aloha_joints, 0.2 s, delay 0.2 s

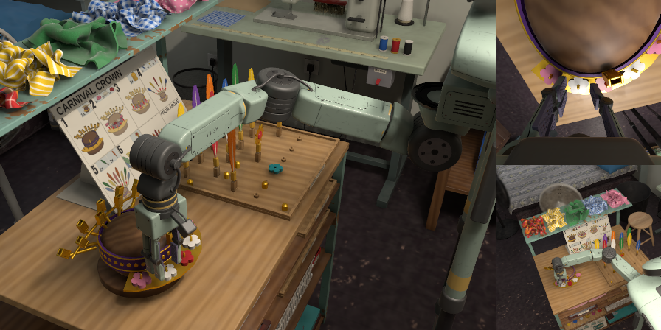R joints -11 103 -92 72 -78 92 -79, 642 454 96, 1 0 -100, -31 -95 0, 41. Torso joints 602. Base. Camera 154 1132 874, 35 -76 -56, -91 -42 1
[-0.190, 1.795, -1.599, 1.263, -1.354, 1.612, -1.376, 0.34, 0.602, 0.000, 0.000, 0.000]

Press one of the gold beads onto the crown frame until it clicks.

[-0.062, 1.860, -1.529, 1.458, -1.286, 1.644, -1.242, 0.34, 0.602, 0.000, 0.000, 0.000]
